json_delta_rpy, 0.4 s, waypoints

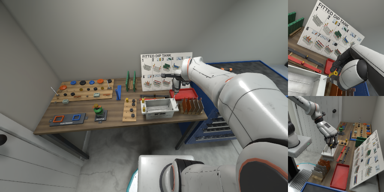R 532 -48 190, 0 -4 -100, 99 -16 1, 6, tips 22 51 176, 34 78 177, 9 79 178, -14 61 79, -31 60 72. Base. Camera 19 157 710, 66 0 -75, 1 -100 0

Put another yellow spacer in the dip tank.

{"arm": {"position": {"x": 0.0, "y": 0.0, "z": -16.0}, "rotation": {"roll": -0.1, "pitch": 0.0, "yaw": 0.0}, "grip": 0.00, "thumb": {"thumb_x": 0.1, "thumb_y": 10.3, "thumb_z": -3.1}, "index": {"index_x": -1.2, "index_y": -5.1, "index_z": -1.9}, "middle": {"middle_x": -0.4, "middle_y": -6.3, "middle_z": -3.0}, "ring": {"ring_x": -0.5, "ring_y": -0.2, "ring_z": 0.5}, "little": {"little_x": 0.8, "little_y": -0.4, "little_z": 0.5}}, "base": {"forward": 0.1, "left": 0.2, "turn_left": 0.0}}
